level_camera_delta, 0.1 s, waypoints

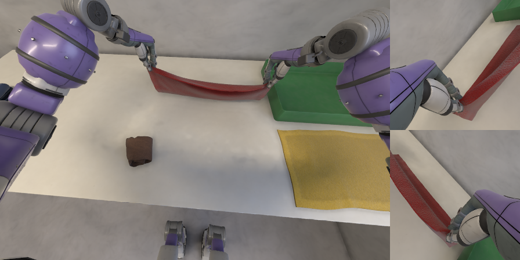R 255 317 391, -1 100 4, -30 -4 95, 1, tips 17 38 126, 21 55 126, 9 53 126, -12 47 122. L -161 305 466, 2 100 3, -50 4 -86, 0, tips 15 -39 126, 22 -54 126, 5 -54 126, -13 -47 122. Base. Head 5 58. Camera 483, 0 85 53, 100 0 0

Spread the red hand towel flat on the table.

R508462528504503501499t505544474i498474487m496485492r500500500 L502468502505494498501t506456474i496526486m500515492r500500500 B500500500 E505498
